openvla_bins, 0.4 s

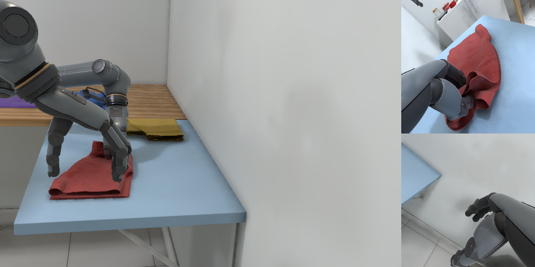R -179 52 662, -7 95 32, 97 -1 23, 78, tips 17 0 124, 28 94 125, 6 94 125, -17 94 121. L -256 57 1211, -5 96 27, -20 -28 94, 1, tips 18 -46 118, 25 -62 123, 6 -64 123, -14 -64 121. Base. Camera 478, 7 -94 -32

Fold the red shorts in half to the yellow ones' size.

128 128 128 128 128 128 206 128 128 128 128 128 128 128 128 128 128 128 128 128 129 125 128 128 128 0 128 125 126 128 131 127 128 131 127 128 131 128 128 128 128
